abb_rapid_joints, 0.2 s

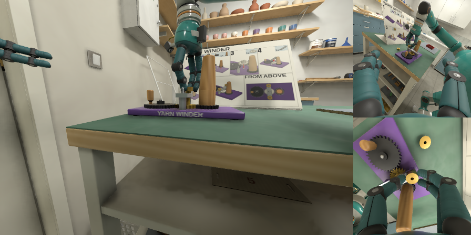R joints 131 44 -73 86 -76 98 -72, 516 -14 72, 0 -1 -100, 82 -58 1, 23, tips 0 -22 146, 12 19 146, -12 19 146. L joints 28 53 48 114 -48 82 -110, 407 315 156, 33 -94 -7, -88 -33 33, 126, tips 0 75 145, 12 -74 147, -12 -74 147. Torso joints 337. Base. Camera 182 4 44, 98 4 -18, 4 -100 0
T_ROB_R: MoveAbsJ [131.0,43.5,-73.4,86.4,-75.9,98.4,-71.5], vmax, fine, tool0;
T_ROB_R: g_MoveTo 23.4;
T_ROB_R: Set_thumb [0.0,-21.8,145.5];
T_ROB_R: Set_index [11.5,18.7,145.9];
T_ROB_R: Set_middle [-11.5,18.8,145.8];
T_ROB_L: MoveAbsJ [28.2,52.8,48.4,113.9,-48.5,82.1,-110.3], vmax, fine, tool0;
T_ROB_L: g_MoveTo 126.1;
T_ROB_L: Set_thumb [0.0,75.1,145.4];
T_ROB_L: Set_index [11.5,-74.1,146.5];
T_ROB_L: Set_middle [-11.5,-74.1,146.5];
Set_torso [337.3];
Set_base [0.0,0.0,0.0];

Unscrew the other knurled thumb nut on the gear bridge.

T_ROB_R: MoveAbsJ [133.4,44.1,-76.9,86.4,-73.6,96.3,-43.9], vmax, fine, tool0;
T_ROB_R: g_MoveTo 22.9;
T_ROB_R: Set_thumb [0.0,-20.7,145.2];
T_ROB_R: Set_index [11.5,18.0,145.7];
T_ROB_R: Set_middle [-11.5,18.1,145.6];
T_ROB_L: MoveAbsJ [28.3,53.0,48.5,114.0,-48.4,82.1,-110.2], vmax, fine, tool0;
Set_torso [336.3];
Set_base [-0.2,0.0,0.0];
